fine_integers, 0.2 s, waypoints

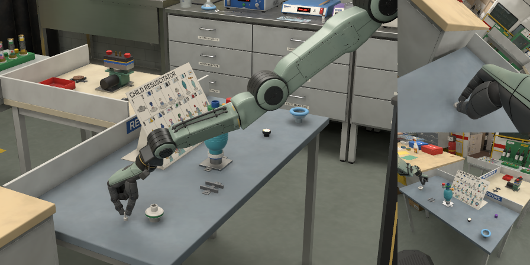R 488 647 35, 0 0 -100, 90 44 0, 0, tips 19 46 149, 22 65 150, 8 53 81, -13 50 72. Base. Camera -903 1617 994, 68 -62 -39, -68 -73 -2
48769,64715,3524,-16600,-26624,-25,0,1934,4632,14875,2229,6544,15034,809,5284,8121,-1318,4957,7245,0,0,0

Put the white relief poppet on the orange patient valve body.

48850,64525,4699,-16601,-26624,-23,59,2033,5145,14732,2316,5989,14851,809,5309,8075,-1316,4979,7235,0,0,0
